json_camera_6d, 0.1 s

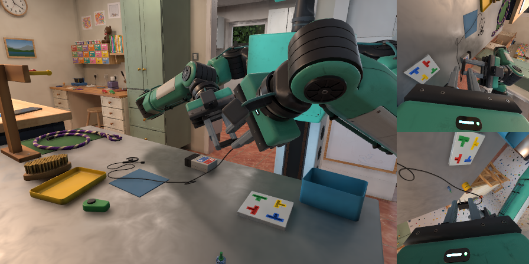R 57 18 504, 26 78 -57, 93 -36 -7, 27. L 70 7 446, -33 41 85, -31 -90 31, 20. Camera 318, 1 -96 -28
{"right": {"position": [0.057, 0.018, 0.504], "rotation": [0.260, 0.517, 0.816, 0.931, -0.359, -0.070], "gripper": 0.027}, "left": {"position": [0.070, 0.007, 0.446], "rotation": [-0.889, 0.161, -0.430, -0.314, -0.896, 0.314], "gripper": 0.020}}

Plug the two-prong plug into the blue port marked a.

{"right": {"position": [0.057, 0.018, 0.504], "rotation": [0.260, 0.517, 0.816, 0.931, -0.359, -0.070], "gripper": 0.019}, "left": {"position": [0.064, 0.012, 0.459], "rotation": [-0.896, 0.186, -0.403, -0.315, -0.906, 0.282], "gripper": 0.020}}
